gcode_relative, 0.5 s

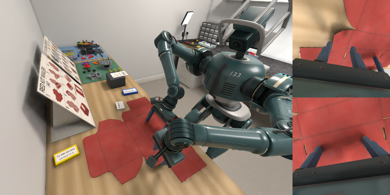R 510 -18 18, 48 -1 -88, -1 -100 0, 109. L 587 139 56, -1 -29 -96, 0 -96 29, 50. Base. Camera 797 347 535, -43 -68 -59, -86 50 5

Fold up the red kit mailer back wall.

T1 G91 G1 X0.0 Y0.0 Z0.0 A0.0 B0.0 C0.0 S110.0
T2 G91 G1 X0.2 Y10.2 Z-15.9 A-6.0 B0.0 C0.1 S49.7
